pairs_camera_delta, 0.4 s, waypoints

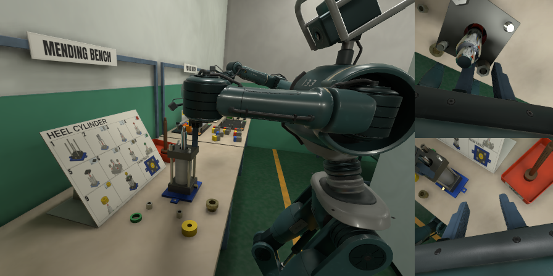R 7 -164 933, -58 81 -9, -52 -28 81, 49. L -46 15 744, -6 95 29, -4 -29 95, 27. Base. Camera 430, 5 -95 -30

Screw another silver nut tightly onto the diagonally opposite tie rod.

L: position x=+0 y=+0 z=+0 grip=-27 | base forward=+0 left=+0 turn_left=+0.0
